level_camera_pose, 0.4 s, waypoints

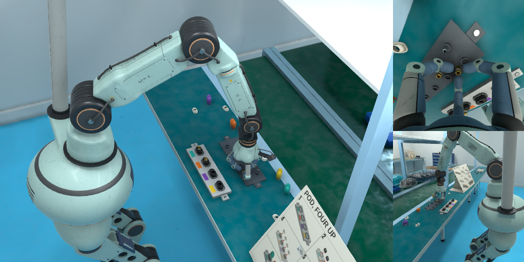R 186 1335 1205, 0 100 0, -82 1 -57, 21, tips 0 -19 132, 16 9 132, -16 9 132. Base. Camera 1348, 1 69 73, 100 -1 0
R546834551500600500418501443021t500500500i500500500m500500500 B500500500

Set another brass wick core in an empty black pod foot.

R546834551500600500418501443009t500507500i494497500m505497500
